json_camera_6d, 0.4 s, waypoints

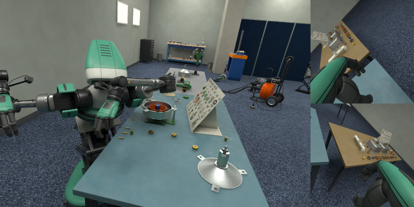R -531 99 688, 7 95 29, 54 20 -82, 44, tips 15 17 125, 24 76 125, 6 77 125, -10 40 66, -21 39 60. L -220 119 794, -6 93 37, 32 -34 89, 55, tips 15 -12 125, 24 -82 125, 6 -82 125, -10 -40 66, -21 -39 60. Base. Camera 598, 8 -93 -37
{"right": {"position": [-0.531, 0.099, 0.688], "rotation": [0.838, -0.217, 0.501, 0.541, 0.205, -0.816], "gripper": 0.044, "thumb": [0.015, 0.017, 0.125], "index": [0.024, 0.076, 0.125], "middle": [0.006, 0.077, 0.125], "ring": [-0.010, 0.040, 0.066], "little": [-0.021, 0.039, 0.060]}, "left": {"position": [-0.220, 0.119, 0.794], "rotation": [-0.947, -0.173, 0.271, 0.315, -0.337, 0.887], "gripper": 0.055, "thumb": [0.015, -0.012, 0.125], "index": [0.024, -0.082, 0.125], "middle": [0.006, -0.082, 0.125], "ring": [-0.010, -0.040, 0.066], "little": [-0.021, -0.039, 0.060]}, "base": [0.000, 0.000, 0.000]}

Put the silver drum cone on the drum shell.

{"right": {"position": [-0.531, 0.099, 0.688], "rotation": [0.838, -0.217, 0.501, 0.541, 0.205, -0.816], "gripper": 0.044, "thumb": [0.015, 0.017, 0.124], "index": [0.024, 0.076, 0.125], "middle": [0.006, 0.077, 0.125], "ring": [-0.010, 0.040, 0.066], "little": [-0.021, 0.039, 0.059]}, "left": {"position": [-0.054, 0.118, 0.793], "rotation": [-0.996, -0.082, 0.019, 0.048, -0.373, 0.927], "gripper": 0.058, "thumb": [0.015, -0.011, 0.125], "index": [0.024, -0.083, 0.125], "middle": [0.006, -0.084, 0.125], "ring": [-0.010, -0.040, 0.066], "little": [-0.021, -0.039, 0.060]}, "base": [0.000, 0.000, 0.000]}
